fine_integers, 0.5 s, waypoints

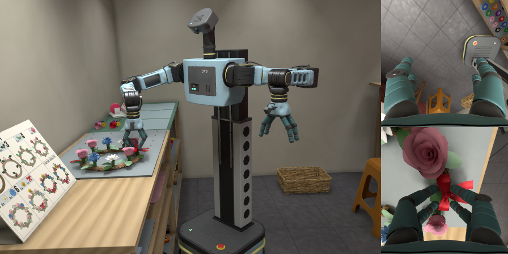R 494 -62 75, 1 0 -100, -73 68 0, 23, tips 18 -20 130, 19 19 130, -19 19 131, -19 -20 131. L 203 501 158, 0 0 -100, 0 -100 0, 112, tips 19 66 131, 19 -66 131, -19 -66 131, -19 66 131. Base. Camera 1250 1149 513, -65 -72 -25, -73 68 -5
49383,-6176,7486,-12472,28768,-5,2266,1789,-2026,13048,1857,1859,12988,-1857,1857,13066,-1857,-1993,13067,20287,50112,15835,31403,4,-38,11170,1857,6610,13105,1857,-6606,13105,-1857,-6606,13105,-1857,6613,13102,0,0,0

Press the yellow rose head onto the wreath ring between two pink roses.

48883,-16493,12304,-12637,28771,15,5664,1889,-3635,13075,1857,3665,13100,-1857,3638,13106,-1857,-3700,13066,20261,50124,15828,31444,1,34,11170,1857,6610,13104,1857,-6606,13105,-1857,-6606,13105,-1857,6614,13101,27,14,1
